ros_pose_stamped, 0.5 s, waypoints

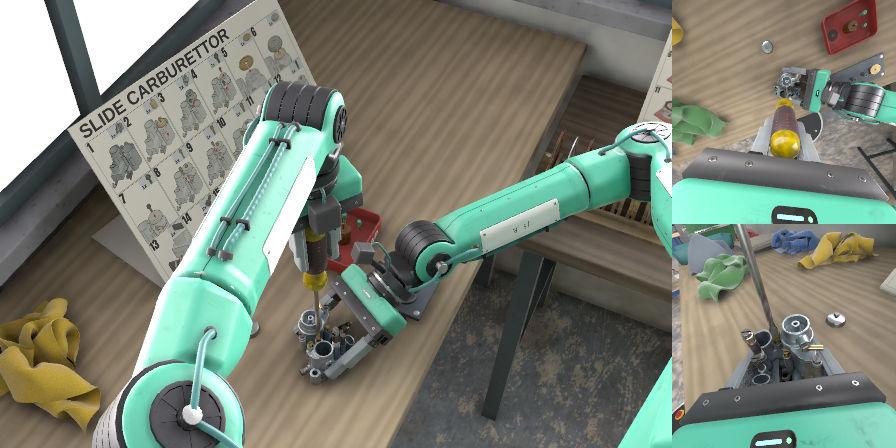R 561 -60 20, 29 84 -46, 94 -33 0, 75. L 554 -57 248, -8 3 -100, -41 -91 0, 31. Base. Camera 139 433 1053, 40 -51 -76, -79 -61 -1
right_pose: {position: {x: 0.5607, y: -0.0602, z: 0.0202}, orientation: {x: -0.698, y: -0.494, z: -0.421, w: 0.301}}
right_gripper: {position: 0.0750}
left_pose: {position: {x: 0.5541, y: -0.0568, z: 0.2478}, orientation: {x: -0.977, y: 0.210, z: 0.042, w: 0.009}}
left_gripper: {position: 0.0307}
base: {forward: 0.0000, left: 0.0000, turn_left: 0.000}

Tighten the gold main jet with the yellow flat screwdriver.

right_pose: {position: {x: 0.5605, y: -0.0603, z: 0.0201}, orientation: {x: -0.699, y: -0.494, z: -0.421, w: 0.301}}
right_gripper: {position: 0.0652}
left_pose: {position: {x: 0.5556, y: -0.0570, z: 0.2479}, orientation: {x: -0.820, y: 0.571, z: 0.038, w: 0.023}}
left_gripper: {position: 0.0000}
base: {forward: -0.0001, left: 0.0002, turn_left: 0.000}
